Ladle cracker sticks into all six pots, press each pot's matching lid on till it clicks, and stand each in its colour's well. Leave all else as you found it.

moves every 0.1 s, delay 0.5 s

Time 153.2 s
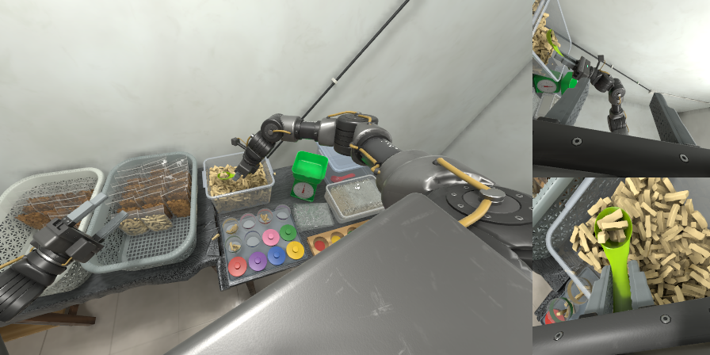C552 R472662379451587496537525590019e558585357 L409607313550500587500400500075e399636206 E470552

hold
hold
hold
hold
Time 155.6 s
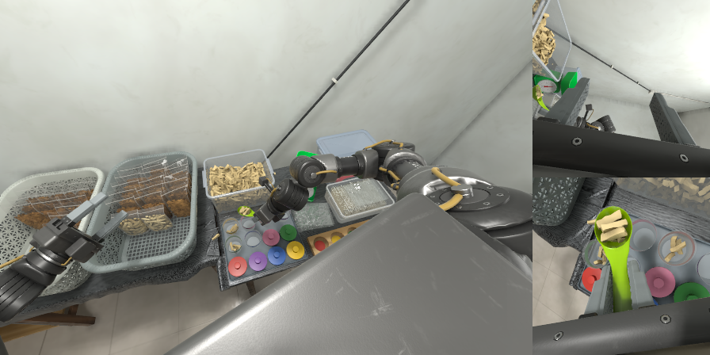C552 R493670326452587512559521578019e587606338 L409607313550500587500400500075e399636206 E470552

R490505491479534524500e524515457
R489501497476535527500e519511461
R489496502474534528500e514508468
R490493505472531528500e511507472
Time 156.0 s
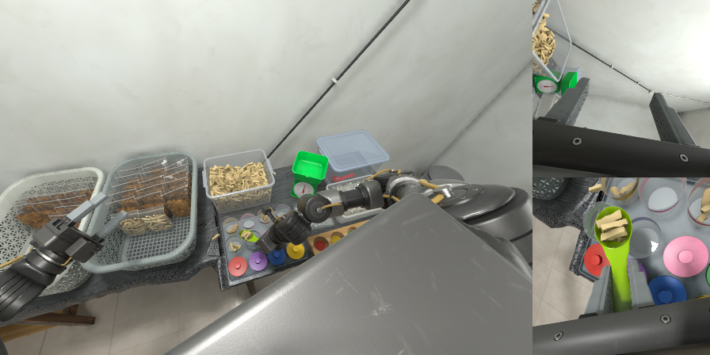C552 R493683310447584512566532569019e595618321 L409607313550500587500400500075e399636206 E470552

R494491508469528528500e510505478
R498491509466526529500e510503480
R502491510465522529500
R505491511464519530500
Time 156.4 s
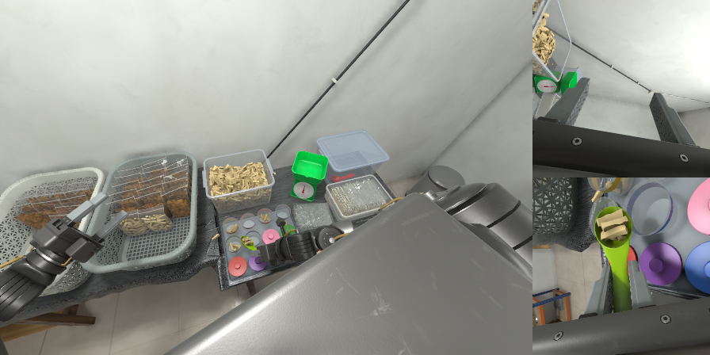C552 R489684308427567517569570518019e602624306 L409607313550500587500400500075e399636206 E470552

R508491512462516530500
R510491513461514530500
R513493515461510529500
R514494515462506529500
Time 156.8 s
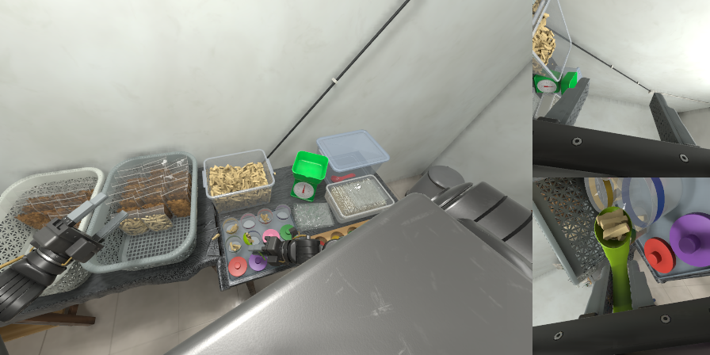C552 R488680311412543521532586460019e606625298 L409607313550500587500400500075e399636206 E470552

R512493513470503525500
R509492508480502520500
R505492504490502513500
R502494501497501508500
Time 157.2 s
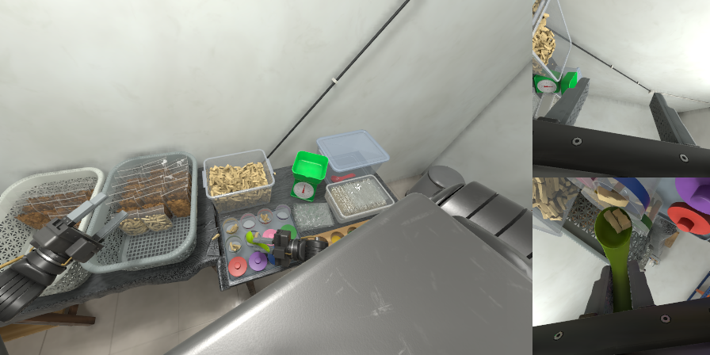C552 R491677316405519524493561421019e608626291 L409607313550500587500400500075e399636206 E470552

hold
R500498500
hold
R500500500
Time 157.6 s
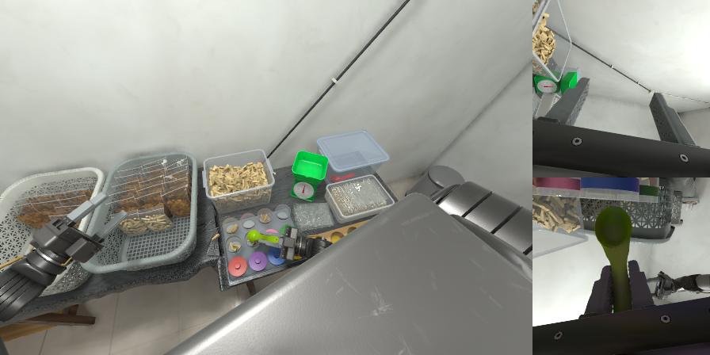C552 R496675320403497525475523406019e606629286 L409607313550500587500400500075e399636206 E470552

hold
R498498498504499496500
R496493496513498489500
R493488494523497480500
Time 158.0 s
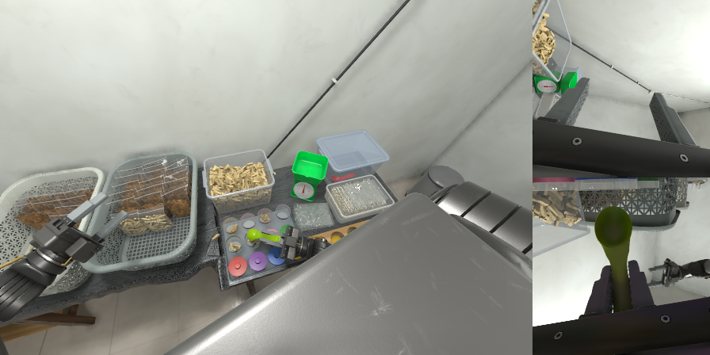C552 R496673320404492525474521406019e606629285 L409607313550500587500400500075e399636206 E470552

R491485491532496472500
R489483493537494468500
R489482499539490468500
R489481511538486470500
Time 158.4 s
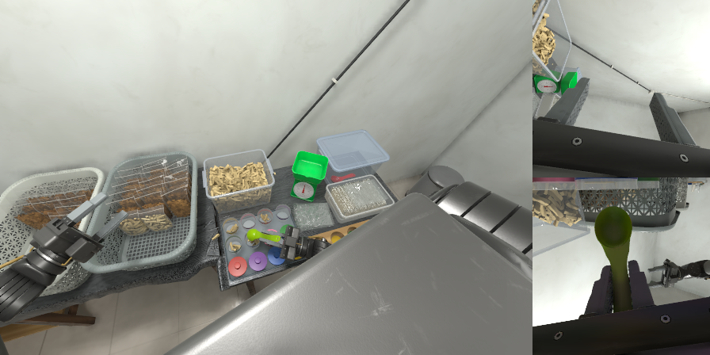C552 R495673320403495524475526407019e607627288 L409607313550500587500400500075e399636206 E470552

R490478525536481471500e493476552
R490476535534478472500e487471560
R492475541534477473500e481469561
R493476543533476474500
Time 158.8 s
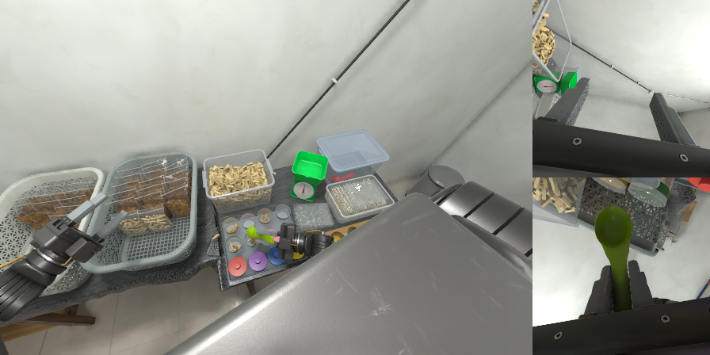C552 R491667317405523522500570428019e613620298 L409607313550500587500400500075e399636206 E470552

R496478546532475473500
R500485548528472474500
R505496553523467473500
R508503556517464473500
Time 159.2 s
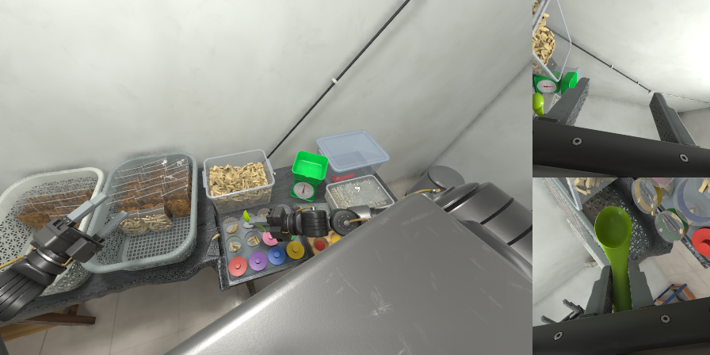C552 R487657329417553516551585483019e608610320 L409607313550500587500400500075e399636205 E470552

R508505558515463472500
R506504558515463472500
R503502557515463472500
R500500557515463472500e427456528
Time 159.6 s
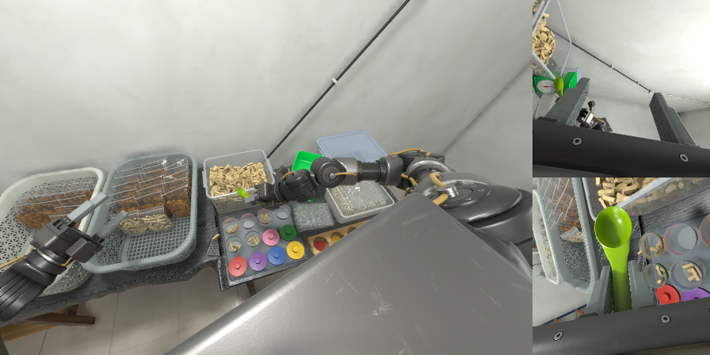C552 R486650346432572514571562534019e595596341 L409607313550500587500400500075e400636206 E470552

R497500556515463472500e422449522
R496504553514467475500e427460511
R496515541511474480500
R497530526507484485500
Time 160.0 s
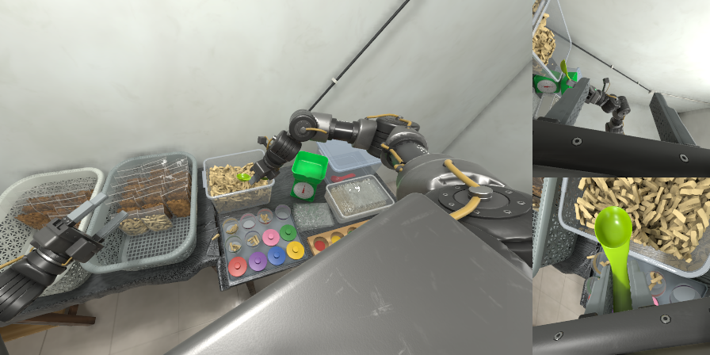C552 R489652370459591504557522579019e573583355 L409607313550500587500400500075e399636206 E470552

R498544512504493491500
R496549503502498495500
R492546499
R487539498500501500500
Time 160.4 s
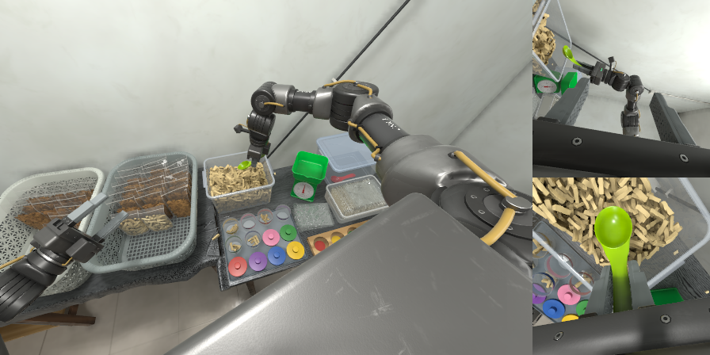C552 R489654394494599511511489599019e546568361 L409607313550500587500400500075e400636206 E470552

R485534498
R484530498500500502500
R485525500500499504500
R484520501501499509500
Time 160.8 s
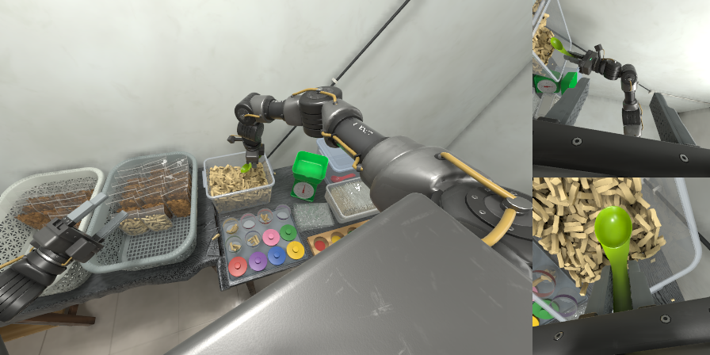C552 R487671397503599515502485599019e530576356 L409607313550500587500400500075e399636206 E470552

R483515501501498516500
R483510501501497522500
R483506501500496525500
R483499501500497525500
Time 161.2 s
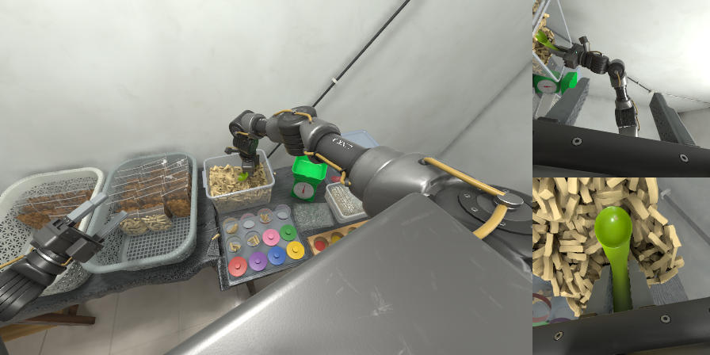C552 R483682397501599514503486599019e519585350 L409607313550500587500400500075e400636206 E470552

R484492501500497521500
R487483500501498516500
R493476500501498512500
R494472498499495508500
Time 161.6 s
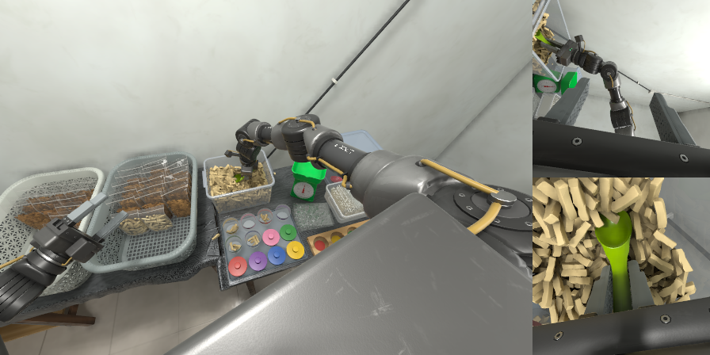C552 R476687398480597516503484599019e533589353 L409607313550500587500400500075e399636206 E470552

R491473495496489503500
R484476491494483499500
R478479488492478495500
R476483487492479494500
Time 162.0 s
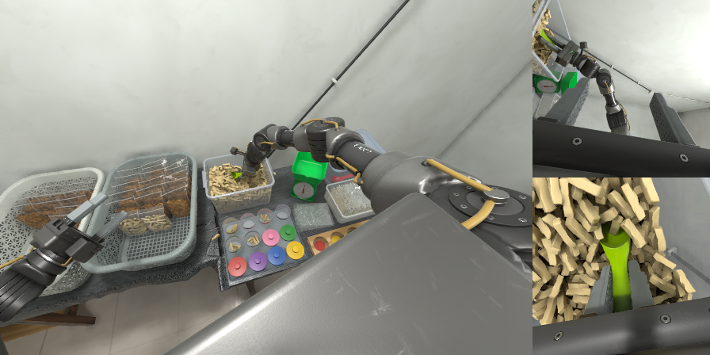C552 R471681398454587516503484599019e547590354 L409607313550500587500400500075e400636206 E470552

R478487489494483495500
R483492491497491497500
R488497493499499499500
R493503492499508500500
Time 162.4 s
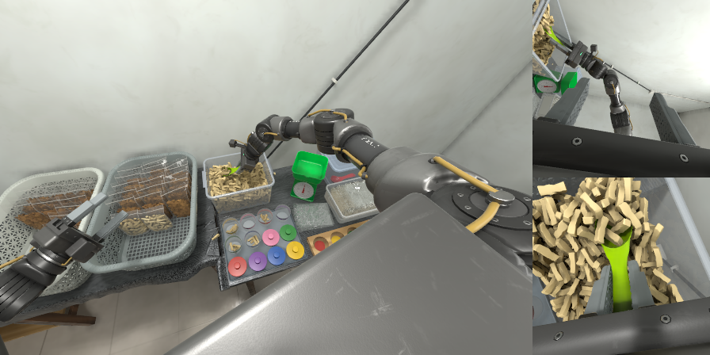C552 R466672396451587502486490599019e538582356 L408607313550500587500400500075e399636206 E470552

R496504490499516501500
R499503489500522501500
R500500489500524501500
R500500488500523501500
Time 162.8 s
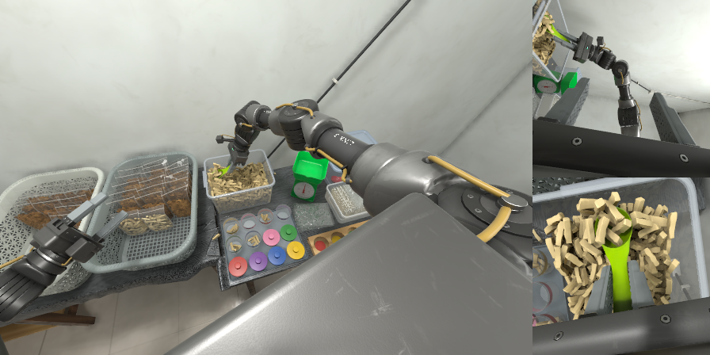C552 R459668392458590487468498595019e522578353 L409607313550500587500400500075e400636206 E470552

R500499490500522501500
R504497493500518501500
R513491499500511500500
R522486501496507500500
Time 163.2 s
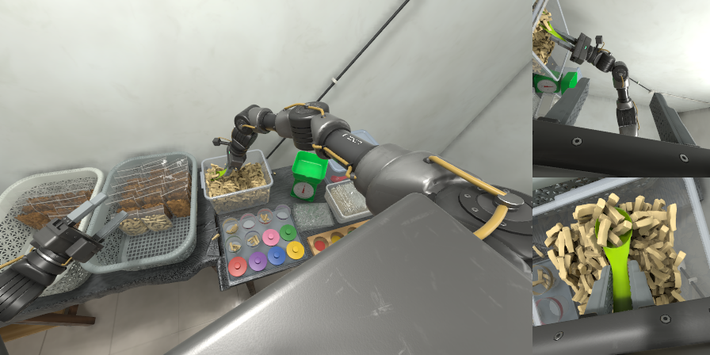C552 R458669387455589499495499600019e536582355 L409607313550500587500400500075e399636206 E470552

R527483500487509499500
R529482495477515498500
R529480492470520497500
R526481491468521497500
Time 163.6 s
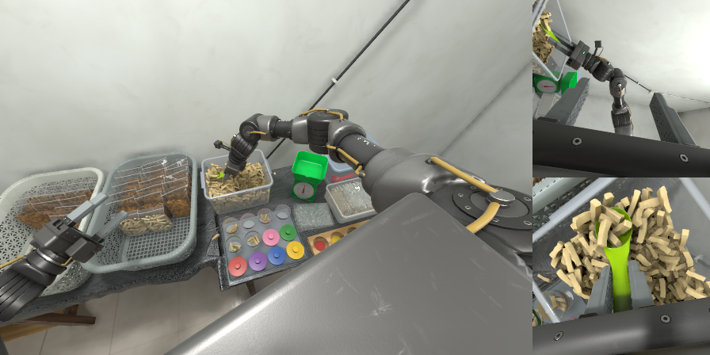C552 R460667385456589510519498598019e545585356 L409607313550500587500400500075e400636206 E470552

R520483492472518497500
R514489494480512498500
R507494497490506499500
hold
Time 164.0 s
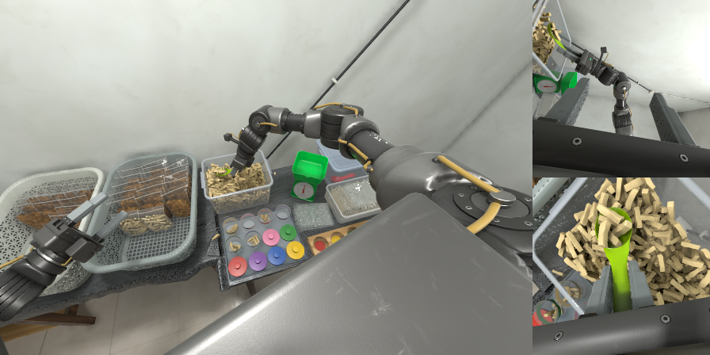C552 R470661384458591498535518592019e551581358 L409607313550500587500400500075e399636206 E470552

hold
hold
hold
hold
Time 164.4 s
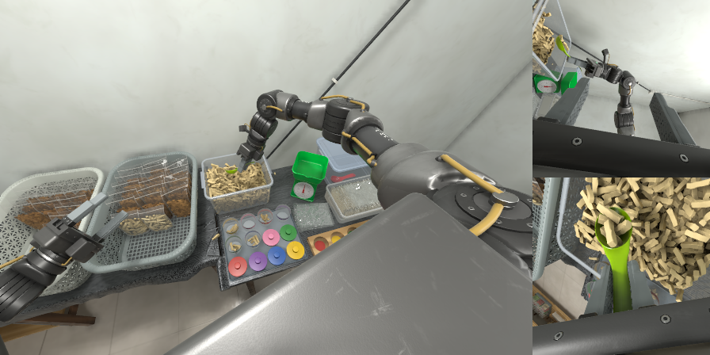C552 R477655381457587476554546571019e551579358 L409607313550500587500400500075e399636206 E470552

hold
R508499496501501500500
R518499490503502501500
R532499483506504501500e557514492
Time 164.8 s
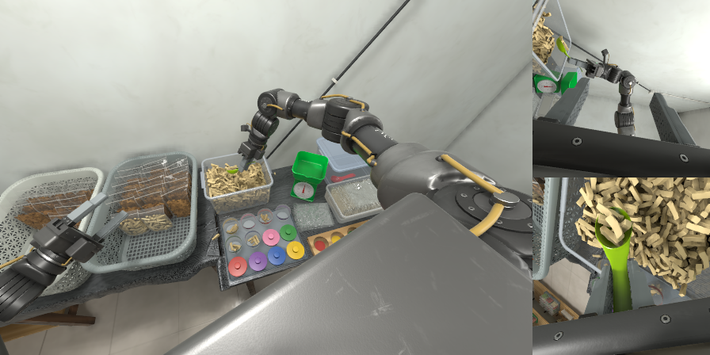C552 R477655381458587476554546570019e551579359 L409607313550500587500400500075e400636206 E470552

R543498478509505501500
R549497475510506502500
R549497473510506502500
R547498472510506502500
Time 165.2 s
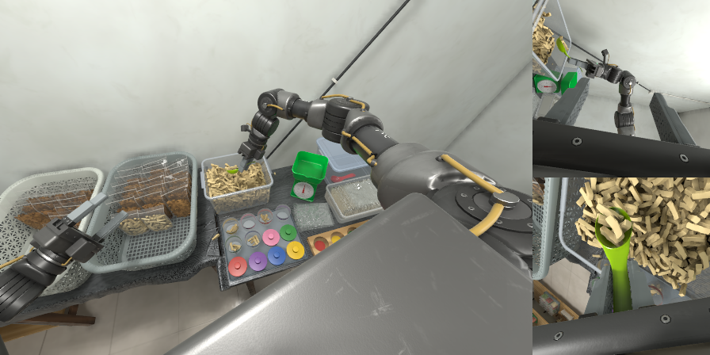C552 R481655379457588479555544571019e558580358 L409607313550500587500400500075e400636206 E470552

R546498473510506501500
R547499474510506501500
R546500475509506501500
R540507474508505502500
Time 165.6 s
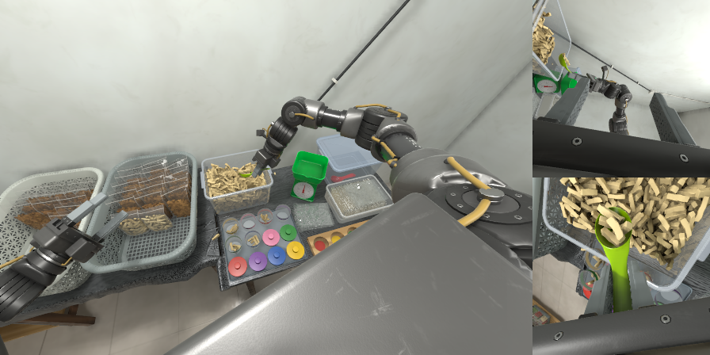C552 R498654370455589495561535571019e586584351 L409607313550500587500400500075e399636206 E470552

R531515474507504501500
R516530474
R503541475
R497548476
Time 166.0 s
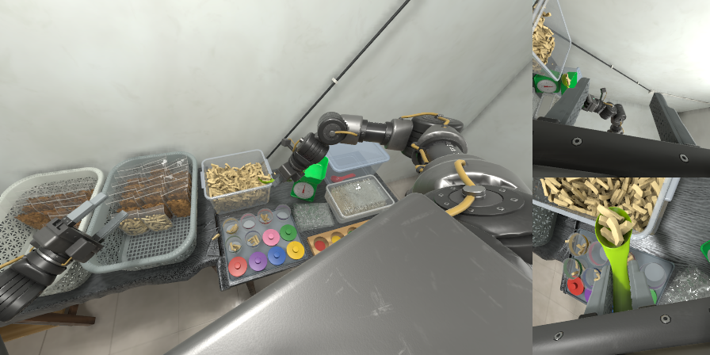C552 R516653360454588510566527570019e609580340 L409607313550500587500400500075e399636206 E470552

R496548476500502502500
R496541478497508506500
R495532480493515511500
R491519485488524518500e505517482
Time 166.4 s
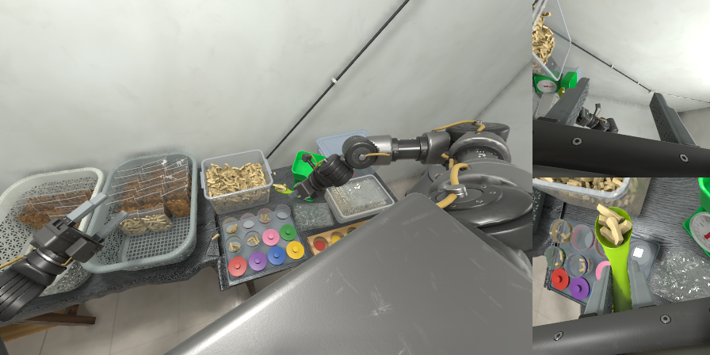C552 R526662350454587519569522569019e617582332 L409607313550500587500400500075e399636206 E470552

R489509490484531524500
R488502496481533527500
R489498500478533529500
R490494504476531530500
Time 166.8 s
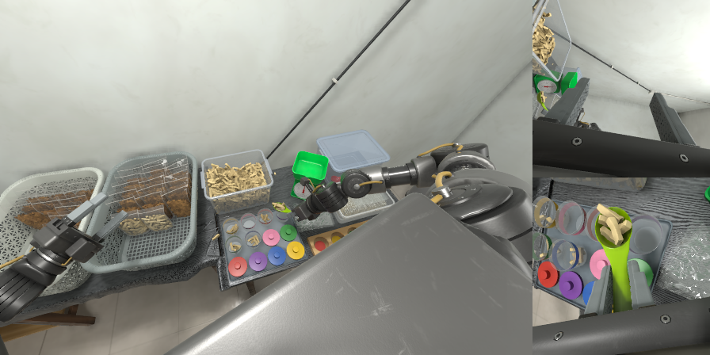C552 R524680340451585519572528563019e617593325 L409607313550500587500400500075e399636206 E470552

R493493506474529530500
R497492508473526531500
R500492508471524531500
R504491509470520532500
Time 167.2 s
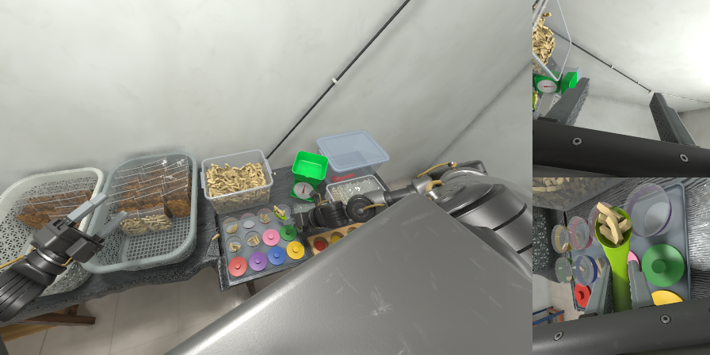C552 R520684337432569526573567514019e619600318 L409607313550500587500400500075e399636206 E470552

R507490510469518532500
R511490511467515533500
R513491512466513533500
R514492513466510533500e494517483
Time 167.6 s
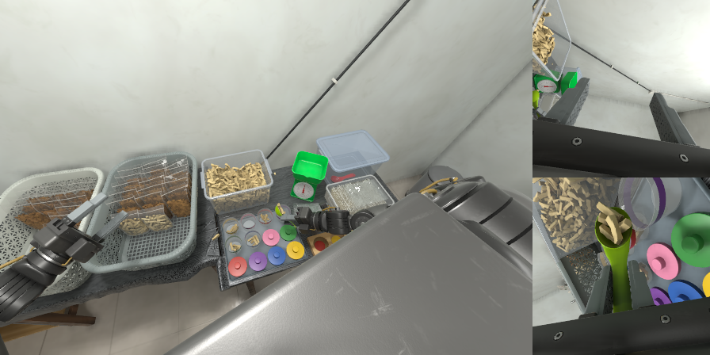C552 R518681340418547532534586461019e620605310 L409607313550500587500400500075e399636206 E470552

R514492513469507532500
R512492510477504527500
R509492506485502520500
R504492502494501512500
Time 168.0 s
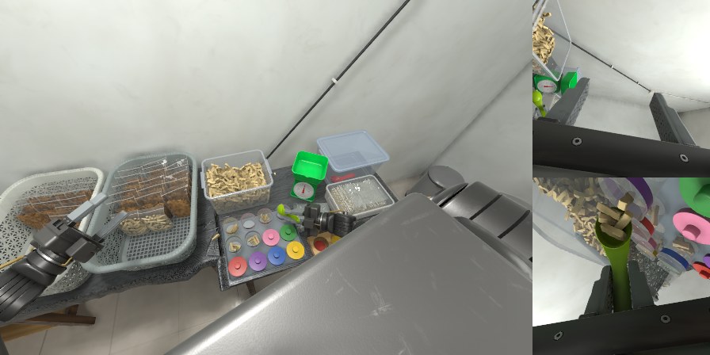C552 R522677345409522536485563423019e620610303 L409607313550500587500400500075e399636206 E470552

R501494500499501506500
R500497500
R500499500500500501500
hold
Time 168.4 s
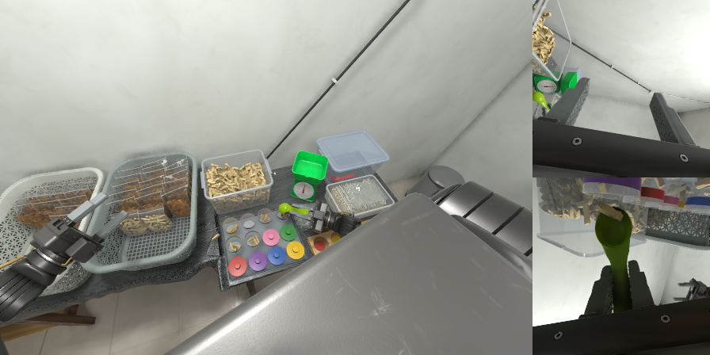C552 R527673349408500538463523410019e617617296 L409607313550500587500400500075e399636206 E470552

hold
hold
hold
hold
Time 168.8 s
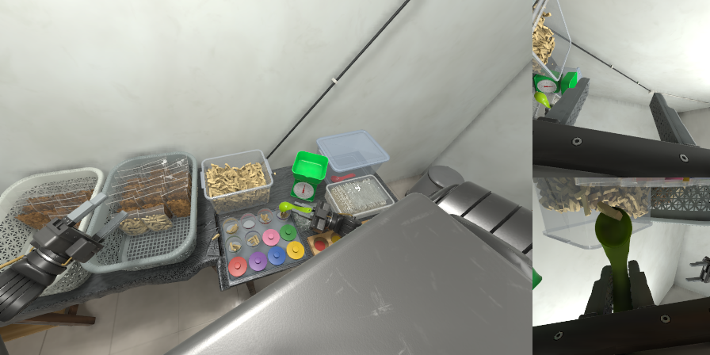C552 R527672349408495539461520410019e616618295 L409607313550500587500400500075e399636206 E470552

R496501497507499492500
R492504495514499484500
R487508492522498474500
R484510489527496467500
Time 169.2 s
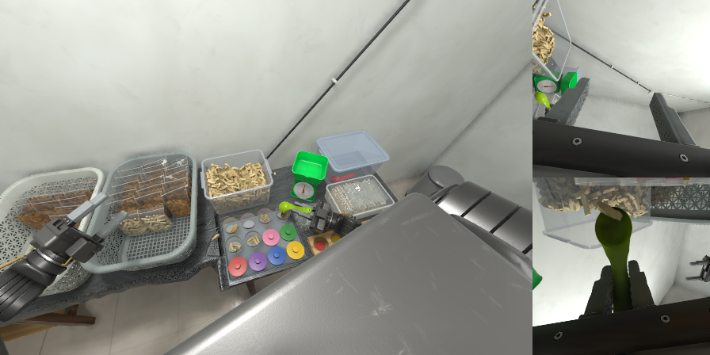C552 R527672349408495539461520410019e616618295 L409607313550500587500400500075e399636206 E470552

R485510488531493465500
R487511488532490466500
R489511489532486467500
R492510489531484467500
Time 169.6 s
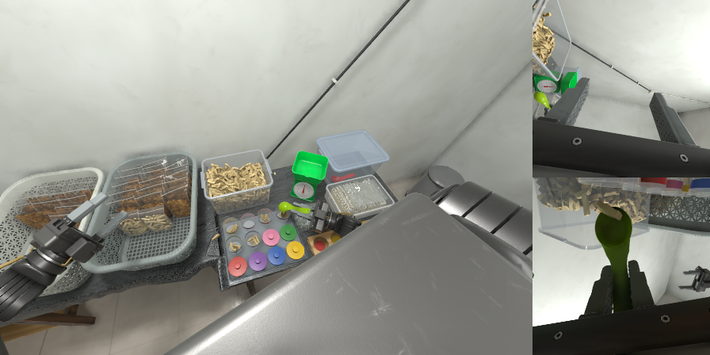C552 R524674347408507538469543415019e618614299 L409607313550500587500400500075e399636206 E470552

R495509490530481468500
R498508491529478468500
R501507493528475469500
R505506494527473470500e496486520
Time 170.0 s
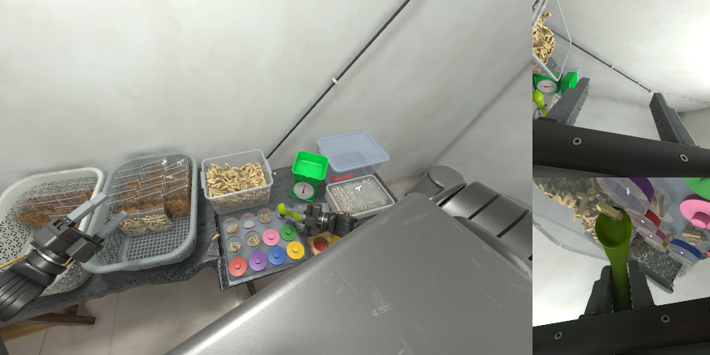C552 R519678342413535536509581443019e620607307 L409607313550500587500400500075e399636206 E470552

R508505495525470470500
R510503498523469471500
R511500503520467472500
R511494507518466474500
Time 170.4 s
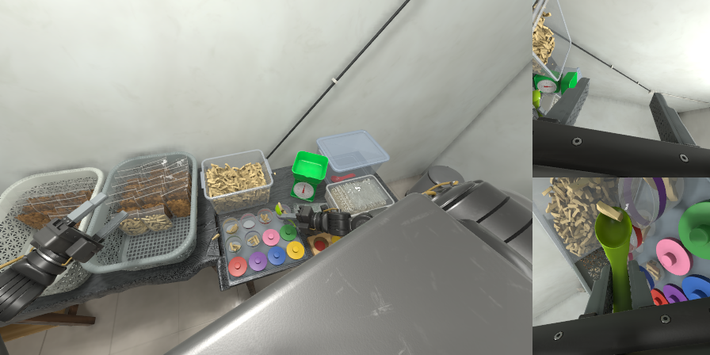C552 R517681339423556531553583482019e620602314 L409607313550500587500400500075e399636206 E470552

R510483513514471478500
R508471517510478484500
R507458522506486490500
R506450524503492494500
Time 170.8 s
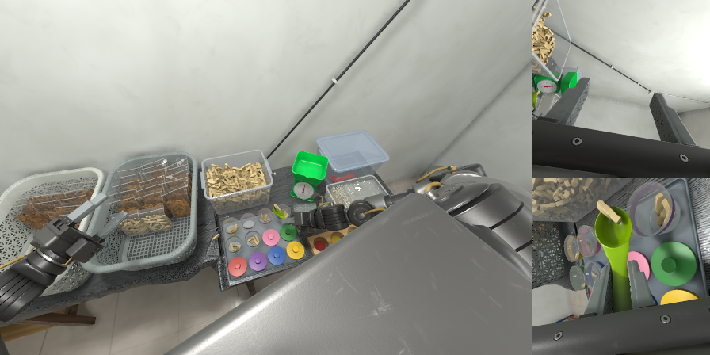C552 R521683337439575525578552536019e618597322 L409607313550500587500400500075e399636206 E470552

R505447525501494495500
R503448526501494496500
R496458528501490495500
R487472530501486493500
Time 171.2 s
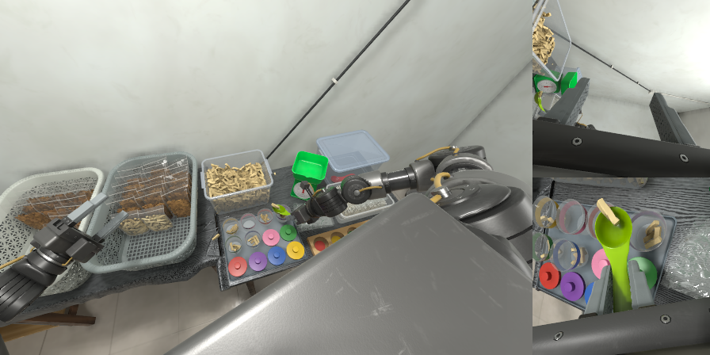C552 R525672344454587520567519572019e617587330 L409607313550500587500400500075e400636206 E470552

R476486535501480490500
R469497537501476488500
R463501538501474487500e435502537
R461502537501474488500e431490536
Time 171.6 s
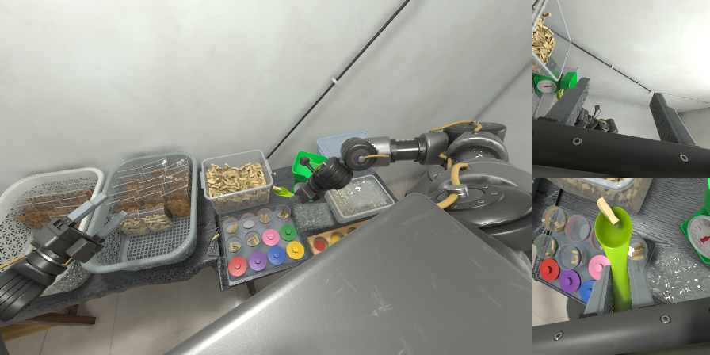C552 R527654353457589519561513578019e616576336 L409607313550500587500400500075e399636206 E470552

R460501537502474488500e427479533
R460502537503474488500e421474528
R459501537503474488500e417474520
R460502536502474488500e412476511
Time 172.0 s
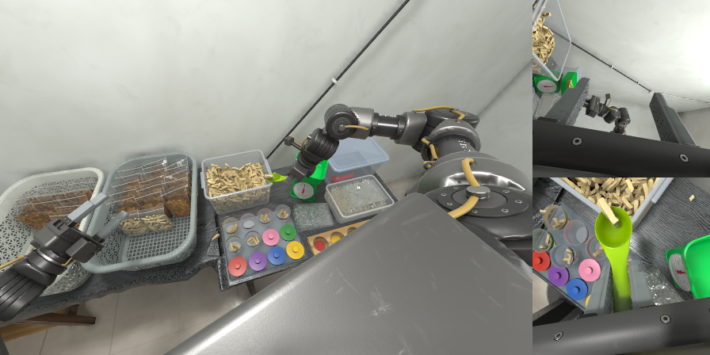C552 R517649367466594509536505593019e595577349 L409607313550500587500400500075e399636206 E470552

R465501530502478490500e421477503
R474501522502484493500e437481498
R486500512502492496500e464489497
hold
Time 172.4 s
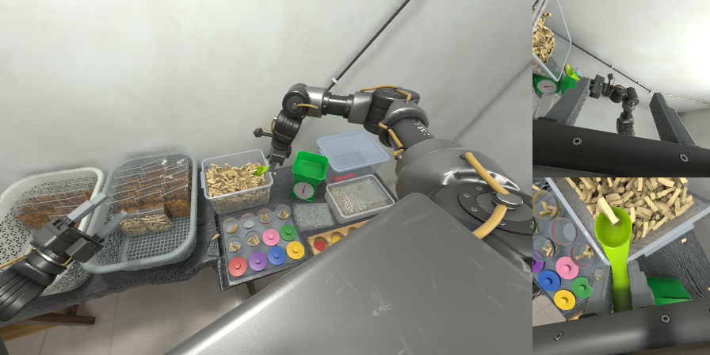C552 R501650383481598501500499600019e565568361 L409607313550500587500400500075e399636206 E470552

hold
hold
hold
hold
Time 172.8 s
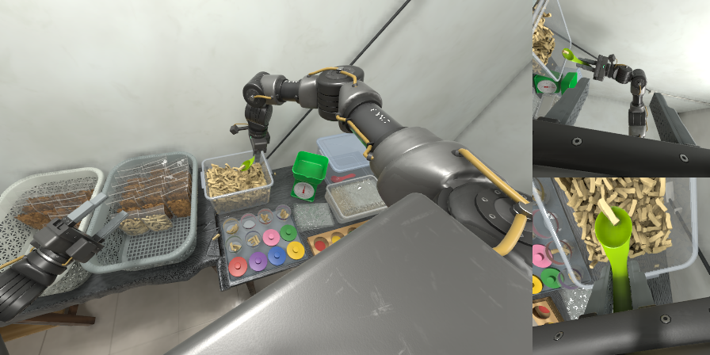C552 R489651394494600499472499596019e539561361 L409607313550500587500400500075e400636206 E470552

hold
R500512499500499499500
R500526500501499498500
R499541500501500497500
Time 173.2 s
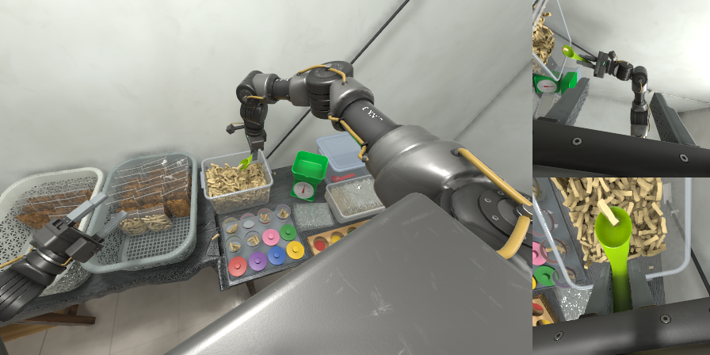C552 R488650395494600500472499596019e538560361 L409607313550500587500400500075e399636206 E470552

R497547500501500497500
R494545498501500498500
R491539497501500499500
R489532497
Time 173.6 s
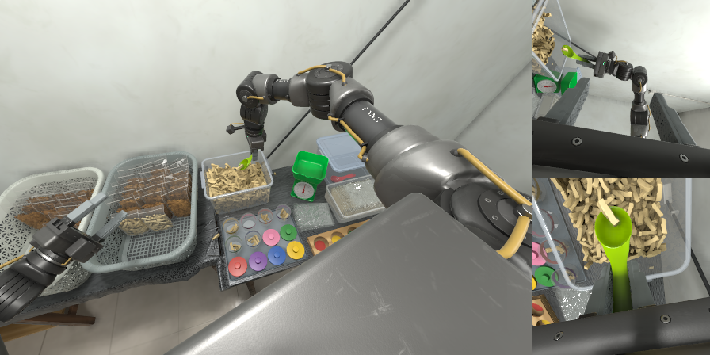C552 R488655395496600500471499596019e536563360 L409607313550500587500400500075e399636206 E470552

R488528497
R486524497500500502500
R484522496499500505500
R484517495497500510500
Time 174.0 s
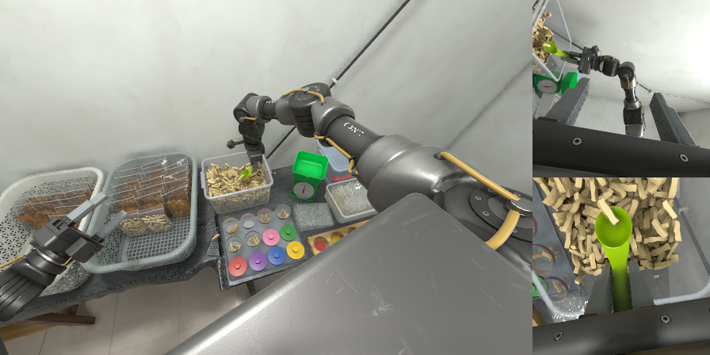C552 R487671394499600500471499596019e525575355 L409607313550500587500400500075e400636206 E470552

R484512495496500516500
R485507496494500522500
R485503496493500524500
R485497496494500522500
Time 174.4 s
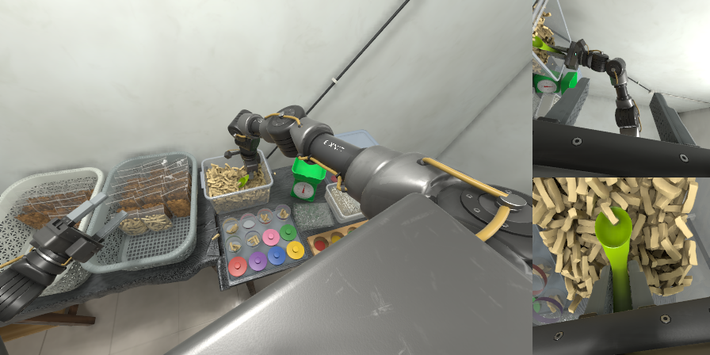C552 R481683393496600500471499596019e514584347 L409607313550500587500400500075e399636206 E470552

R486490496496500518500
R490481497497500514500
R495475498497499511500
R494473500497497508500
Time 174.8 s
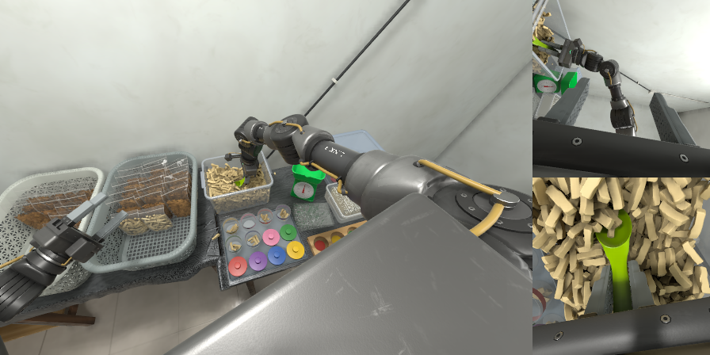C552 R476686391475597494472498596019e525588350 L409607313550500587500400500075e399636206 E470552

R489474500498495506500
R479476498498492504500
R472480497499490503500
R471485497499490502500
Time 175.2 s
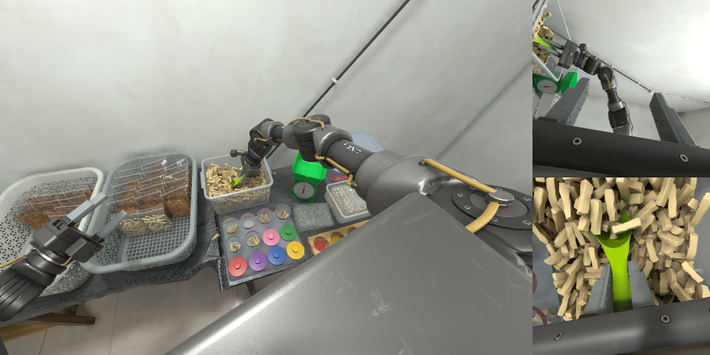C552 R472682390454588489472497596019e538587354 L409607313550500587500400500075e400636206 E470552

R476490496500493501500
R483496495500499501500
R489502494500505500500
R495505491499513500500
